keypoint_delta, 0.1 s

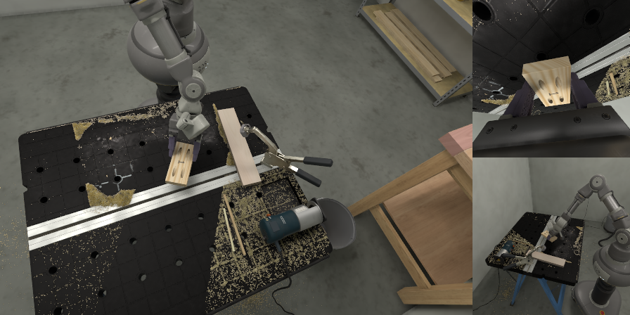R -47 757 409, -7 88 -47, 99 0 -14, 63. Camera 823, 14 87 47, 99 -16 0

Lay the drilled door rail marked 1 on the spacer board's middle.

R546500555528501484510501512
